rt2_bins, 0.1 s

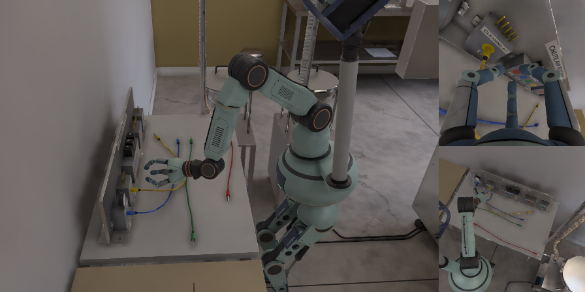R 590 122 954, 89 -31 -33, -15 -89 43, 30, tips 0 -23 147, 20 11 147, -20 12 147. Base. Camera 437 1266 1856, -7 -82 -57, -100 7 2

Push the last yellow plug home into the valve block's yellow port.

0 127 109 128 130 130 118 201 128 128 128 128 128 128 128 128 128 128 128 128
